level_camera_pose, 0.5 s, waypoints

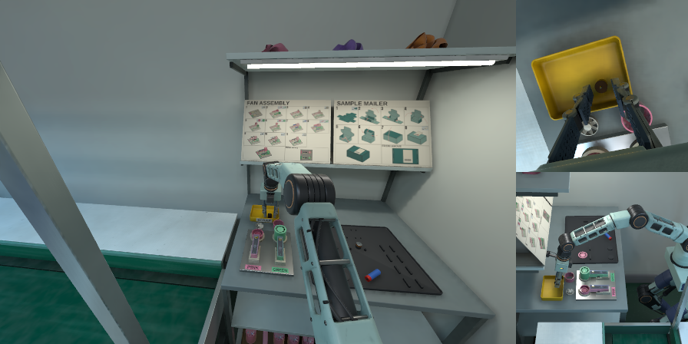R 62 565 722, 2 98 21, 99 1 -11, 36. Camera 604, 0 42 91, 100 0 0
R516641431502598521599501489036

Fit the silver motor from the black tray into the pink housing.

R523630424502598520599500489036
